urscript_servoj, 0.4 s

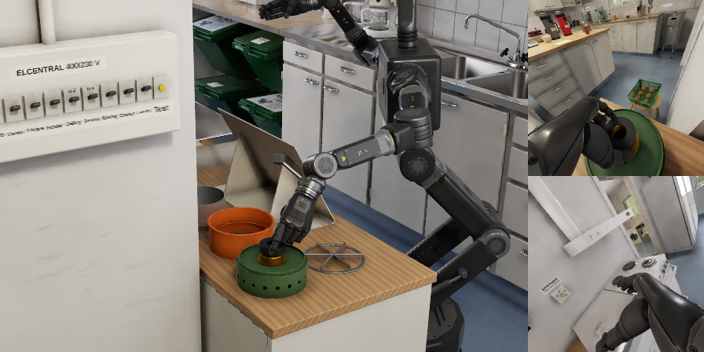R joints 32 76 19 121 -103 65 -84, 449 -345 1264, 60 73 -33, 78 -62 5, 96, tips 15 -12 123, 21 106 124, 4 106 125, -13 107 122, -28 104 102. L joints 59 86 -66 58 67 -41 79, 430 805 906, 45 -4 -89, -10 -100 0, 40, tips 15 -9 124, 15 -83 125, 6 -45 62, -10 -43 56, -22 -42 51. Torso joints 263. Base. Camera 416 2568 1782, 2 -93 -37, -100 -3 1
servoj([0.5552, 1.3234, 0.3313, 2.1169, -1.7987, 1.1382, -1.4693]) # right
rq_move(0) # right
set_thumb([0.015, -0.012, 0.123]) # right
set_index([0.021, 0.106, 0.124]) # right
set_middle([0.004, 0.106, 0.125]) # right
set_ring([-0.013, 0.107, 0.122]) # right
set_little([-0.028, 0.104, 0.102]) # right
servoj([1.0333, 1.4988, -1.1461, 1.0082, 1.1714, -0.7211, 1.3719]) # left
rq_move(150) # left
set_thumb([0.015, -0.009, 0.124]) # left
set_index([0.015, -0.083, 0.125]) # left
set_middle([0.006, -0.045, 0.062]) # left
set_ring([-0.010, -0.043, 0.056]) # left
set_little([-0.022, -0.042, 0.051]) # left
set_torso([0.263])
set_base([0.000, 0.000, 0.0000])

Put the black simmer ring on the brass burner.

servoj([1.0359, 1.4953, -1.1441, 1.0116, 1.1611, -0.7268, 1.3808]) # left
rq_move(191) # left
set_thumb([0.015, -0.023, 0.123]) # left
set_index([0.016, -0.069, 0.124]) # left
set_ring([-0.010, -0.044, 0.056]) # left
set_base([0.000, 0.000, -0.0005])
